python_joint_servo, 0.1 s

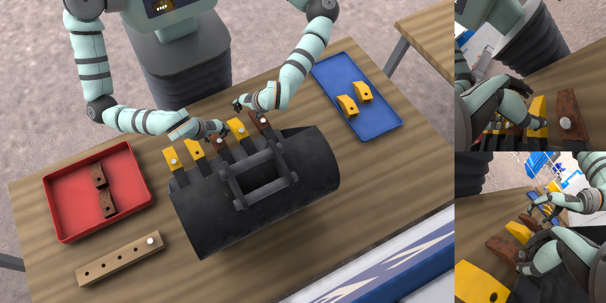R joints 32 23 -29 100 96 -104 -10, 405 -54 121, -1 0 -100, 0 100 0, 32, tips 13 17 105, 20 61 105, 5 61 105. L joints 65 38 -71 88 -101 98 56, 378 80 126, 1 0 -100, 86 51 1, 52, tips 12 -7 104, 18 -71 106, 3 -71 105. Torso joints 344. Base. Camera 895 -206 1051, -41 16 -90, 44 90 -4
right.servo_j([0.562, 0.395, -0.500, 1.747, 1.671, -1.808, -0.180])
right.gripper.move(0.032)
right.move_thumb(0.013, 0.017, 0.105)
right.move_index(0.020, 0.061, 0.105)
right.move_middle(0.005, 0.061, 0.105)
left.servo_j([1.127, 0.671, -1.243, 1.532, -1.762, 1.709, 0.975])
left.gripper.move(0.052)
left.move_thumb(0.012, -0.007, 0.104)
left.move_index(0.018, -0.071, 0.106)
left.move_middle(0.003, -0.071, 0.105)
torso.move(0.344)
base.move(0.000, 0.000, 0.000)

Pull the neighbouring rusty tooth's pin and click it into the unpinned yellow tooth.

right.servo_j([0.566, 0.352, -0.516, 1.702, 1.614, -1.772, -0.213])
left.servo_j([1.206, 0.740, -1.369, 1.518, -1.757, 1.847, 0.613])
